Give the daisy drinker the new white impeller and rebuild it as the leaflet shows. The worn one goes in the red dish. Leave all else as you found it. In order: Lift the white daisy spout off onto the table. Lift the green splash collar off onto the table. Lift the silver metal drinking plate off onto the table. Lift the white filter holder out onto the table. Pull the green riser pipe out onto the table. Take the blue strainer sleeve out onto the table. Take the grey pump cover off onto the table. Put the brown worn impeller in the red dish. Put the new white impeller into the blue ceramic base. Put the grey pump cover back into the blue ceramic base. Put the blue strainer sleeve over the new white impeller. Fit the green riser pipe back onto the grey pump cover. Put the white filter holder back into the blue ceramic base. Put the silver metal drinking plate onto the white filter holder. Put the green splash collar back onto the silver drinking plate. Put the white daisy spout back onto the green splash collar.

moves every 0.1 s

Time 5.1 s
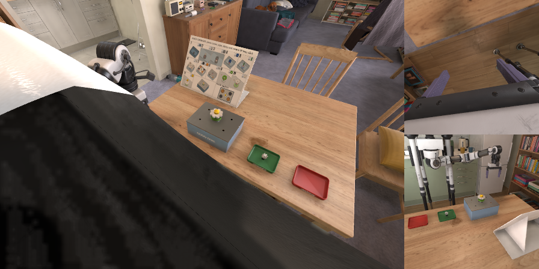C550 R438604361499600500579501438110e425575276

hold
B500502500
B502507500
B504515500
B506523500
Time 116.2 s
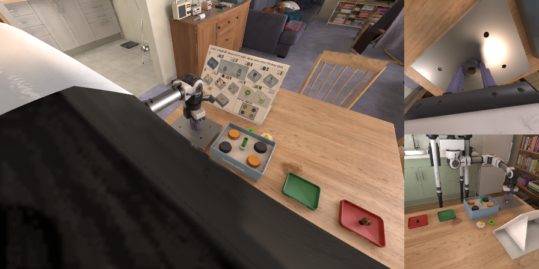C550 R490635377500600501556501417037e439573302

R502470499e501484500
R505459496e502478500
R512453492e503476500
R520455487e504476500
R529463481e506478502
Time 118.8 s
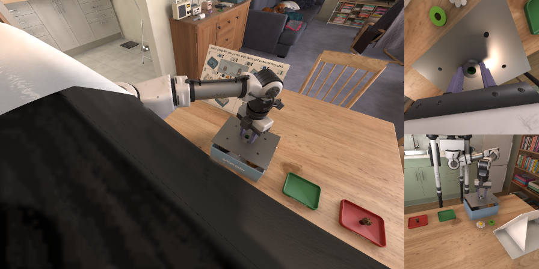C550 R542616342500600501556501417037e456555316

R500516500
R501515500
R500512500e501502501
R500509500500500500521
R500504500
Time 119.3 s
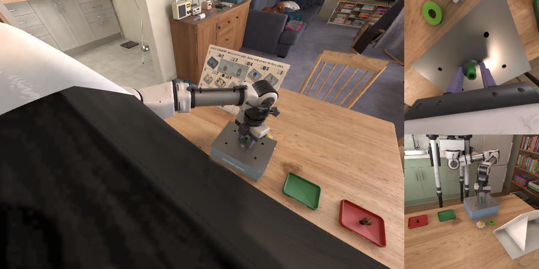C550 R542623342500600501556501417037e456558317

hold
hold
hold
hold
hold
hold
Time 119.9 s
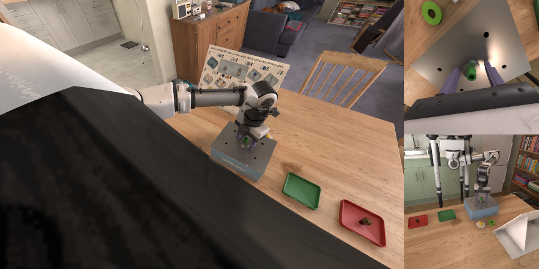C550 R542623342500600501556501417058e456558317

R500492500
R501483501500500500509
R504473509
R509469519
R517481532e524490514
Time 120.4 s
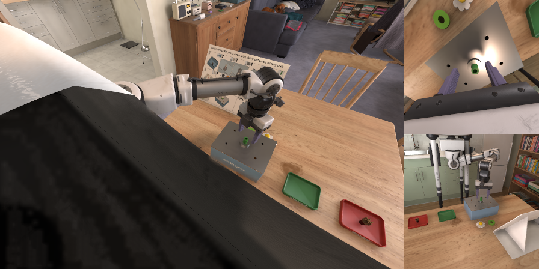C550 R544613346500600501556501417067e458554318

R523498543
R525512547
R524522546
R521532540e531518519
R517541532e526520515
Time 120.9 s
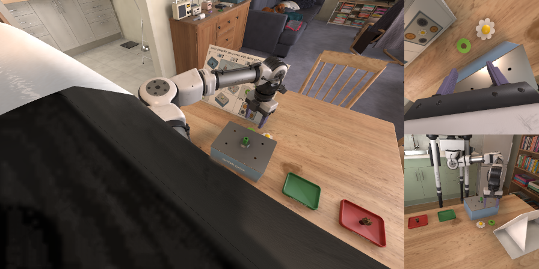C550 R556620369500600500556500417067e475560329

R512547522e519522511
R507548514501500500500
R503537507
R501524502
R500511500
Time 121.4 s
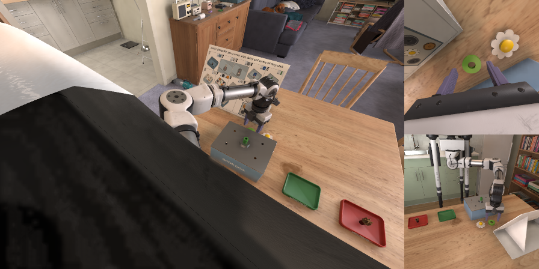C550 R560640376500600501556501417067e481570333

hold
R500501500
hold
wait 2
R500504500
R500509500
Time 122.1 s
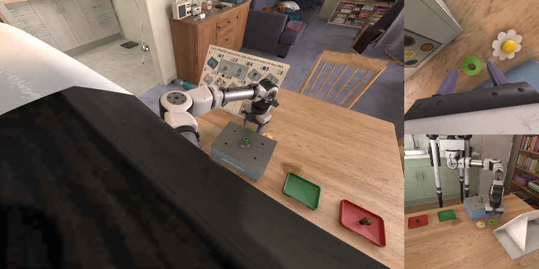C550 R560642376500600501556501417067e481571333

R500511500
R500509500
R500505500
hold
hold
R500500500500500500460
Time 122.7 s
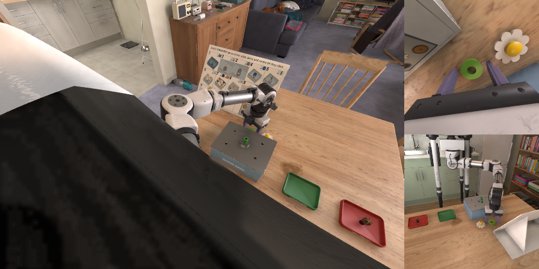C550 R560646376500600501556501417067e482574333

R500500500500500500460
R500500500500500500460
hold
R500500500500500500460
R500500500500500500490
R500499500500500500490
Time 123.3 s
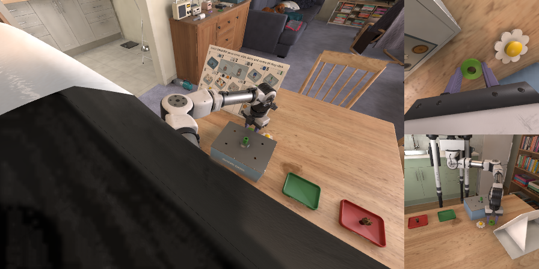C550 R560646376500600501556501417044e482574333

R500495500500500500490
R500491500
R500488500e501490500
R500487500
R500491500
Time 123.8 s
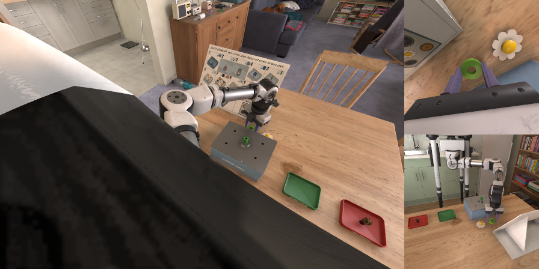C550 R560640376500600501556501417044e481570333

hold
hold
hold
R500493500
R500483499
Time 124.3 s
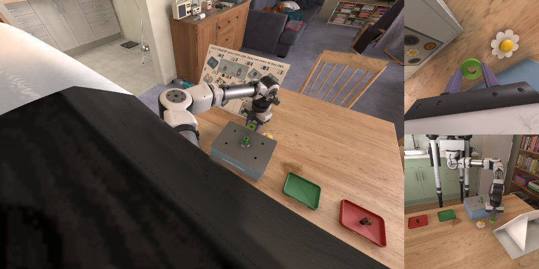C550 R560638376500600501556501417044e481569333

R498468497
R497456494e494476495
R493451488e491472493
R490451481e486474490
R485457472e479477486
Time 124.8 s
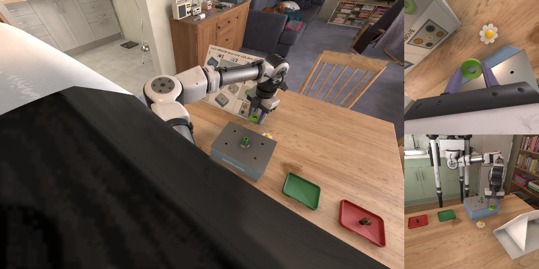C550 R557614370500600502556501417044e477558329

R481465464e474478482
R478475458
R476485454
R477498455e469496479
R479509460e473500481
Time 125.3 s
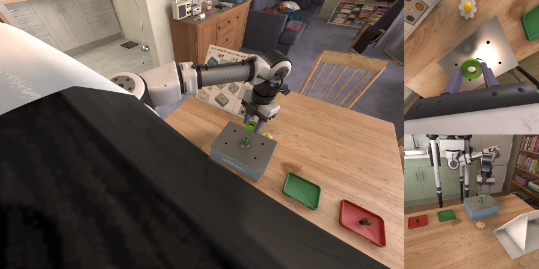C550 R546605349500600502556501417044e461550318

R487517475e483505489
R495521490
R499518498
R500513499
R500509500
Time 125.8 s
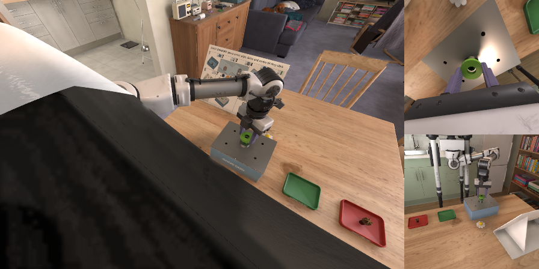C550 R542615342500600501556501417044e456554316

R500507500
R500504500
hold
hold
R500503500
R500507500
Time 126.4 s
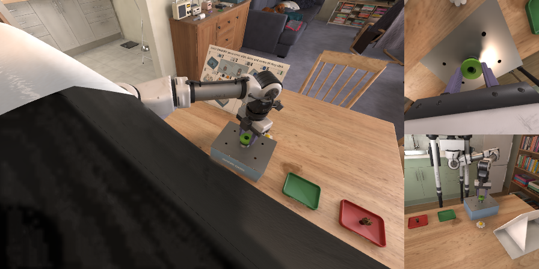C550 R542616342500600501556501417044e456555316

R500508500
R500507500
R500506500
R500506500500500500523
hold
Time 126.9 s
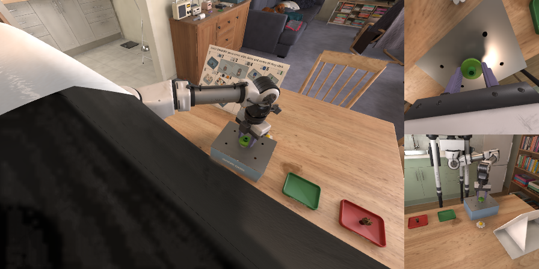C550 R542620342500600501556501417044e456557317

hold
hold
hold
hold
hold
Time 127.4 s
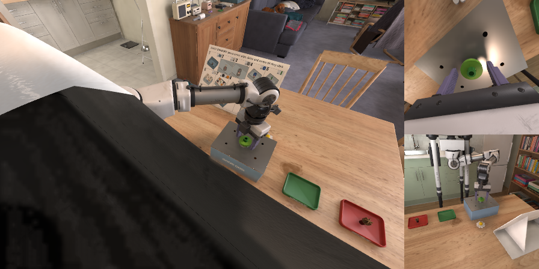C550 R542620342500600501556501417067e456557317

hold
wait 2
R506500504500500500511
R514500509e515497510
R527501517e527497518
R537500524e538500524
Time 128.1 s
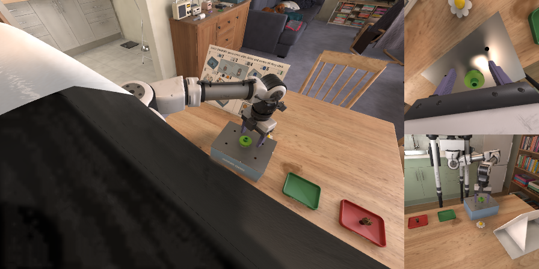C550 R551620348500600501556501417078e462557321

R543500527e543503525
R545501528e546504523
R546504529e549506521
R544510528501499500500e545509517
R533524521e536515513
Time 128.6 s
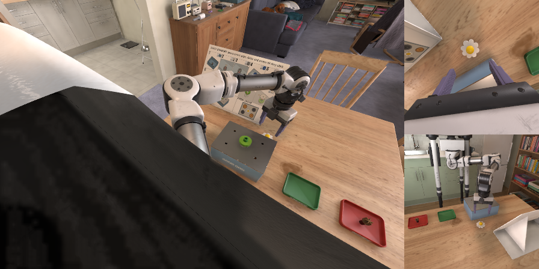C550 R574623362500600501557501418078e486560333

R520536512e521518508
R509533506
R503522502
R500511500
hold
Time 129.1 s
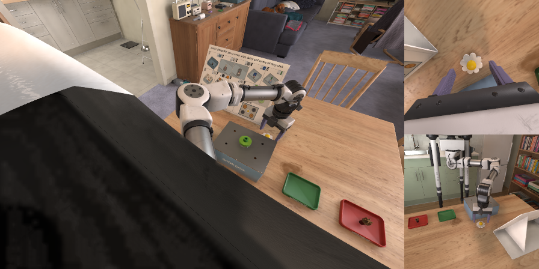C550 R578636365500600501557501418078e493567336

hold
hold
R500505500
R500511501
R500517500
R500519500
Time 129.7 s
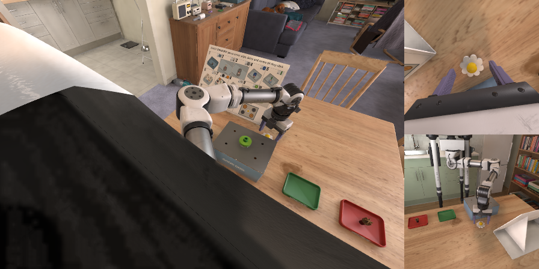C550 R578640365500600501557501418078e493569336

R500516500
R500511500
hold
hold
R500500500500500500460
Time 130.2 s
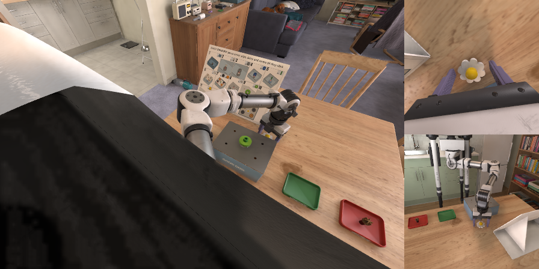C550 R578645365500600501557501418078e493572336

R500500500500500500460
R500500500500500500460
R500500500500500500460
R500500500500500500460
R500500500500500500490
R500499500500500500490
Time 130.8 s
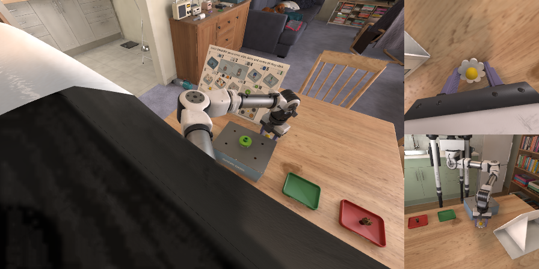C550 R578645365500600501557501418054e493573336

R500495500500500500490e501494500
R500491500
R500488500
R499487500
R500491500
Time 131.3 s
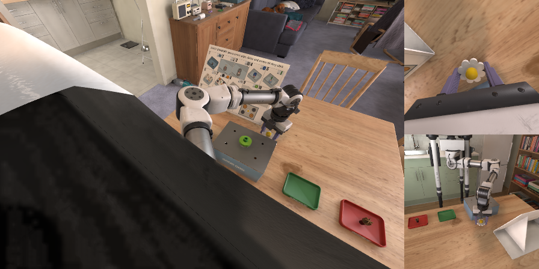C550 R578640365500600501557501418054e493569336

hold
hold
hold
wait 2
R500494500
R499485500
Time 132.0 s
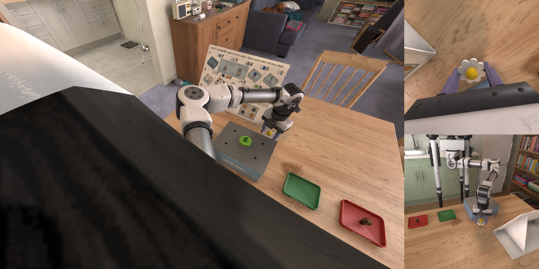C550 R578639365500600501557501418054e493569336

R497472499e497485498
R495461497e494478496
R490455494e489475494
R485454490e484476492
R478458486e477478489
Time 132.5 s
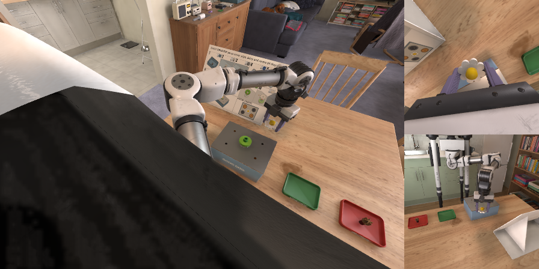C550 R572616361500600502557501418054e487558333

R472464482e471480486
R466471478e465484483
R461479475e461488480
R458488474e458493477
R458495474e459498476
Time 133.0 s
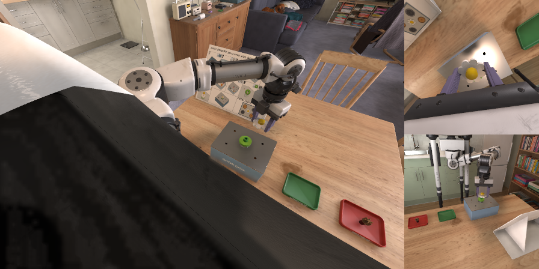C550 R552604349500600502557502418054e468550323

R464506477e464503478
R473516482499501500500e472508483
R485520490
R494518496
R499514499
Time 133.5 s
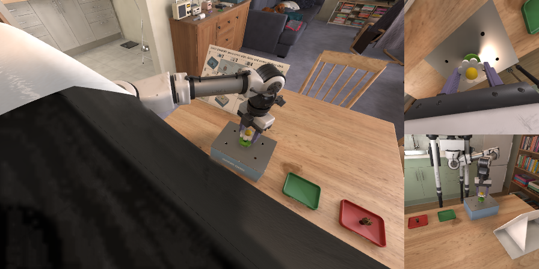C550 R542612342500600501556501417054e456554316

R500510500
R500508501
R500506500
R501504500
hold
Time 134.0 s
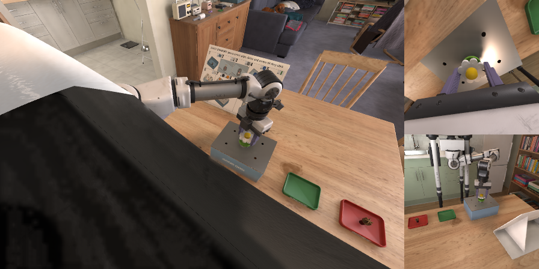C550 R543616342500600501556501417054e456556317

R500500500
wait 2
R500502500
R500505500
R500506500
R500505500
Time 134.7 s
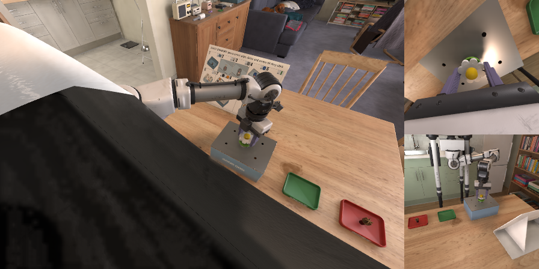C550 R543617342500600501556501417054e456557317

R500504500
hold
hold
R500502500
R500500500
R500499500
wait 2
R500499500500500500522
hold
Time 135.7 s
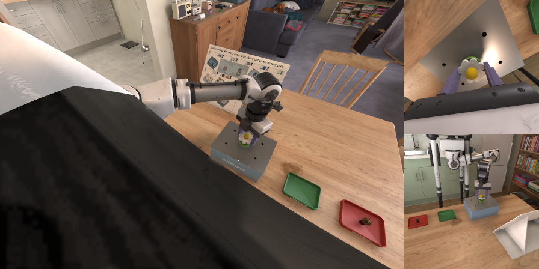C550 R542617342500600501556501417054e456556317

hold
hold
hold
hold
R500496500
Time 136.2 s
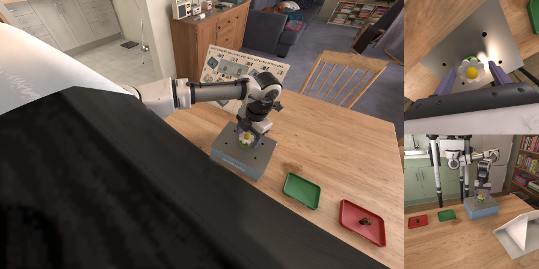C550 R542617342500600501556501417076e456556317

R500489500e500492498
R499477498500500500534e499485495
R497463495e497482492
R492456489e494481488
R487458481e489482483
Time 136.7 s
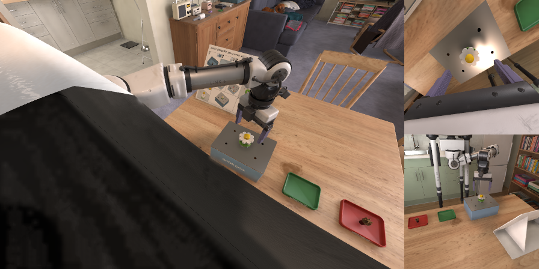C550 R541602340500600502556501417099e454549313

R486467479e487486482
R490478484e491491487
R494488491
hold
hold
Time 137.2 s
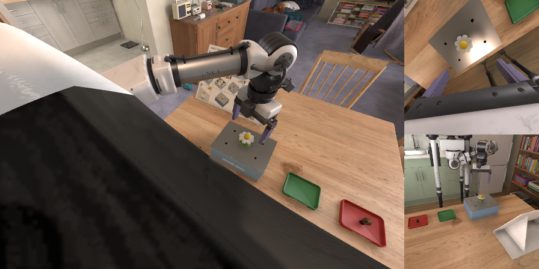C550 R536591333500600501556501417110e450544307

R500500500
hold
hold
hold
hold
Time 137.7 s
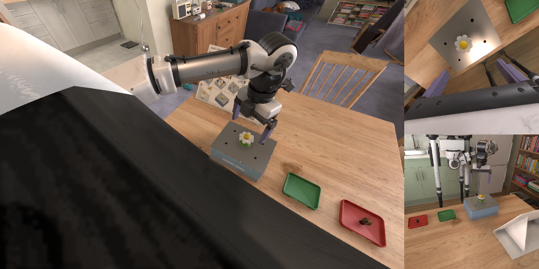C550 R536591333500600501556501417110e450544307

hold
hold
hold
hold
hold
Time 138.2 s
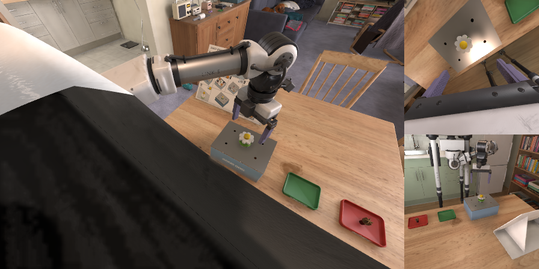C550 R536591333500600501556501417110e450544307

done
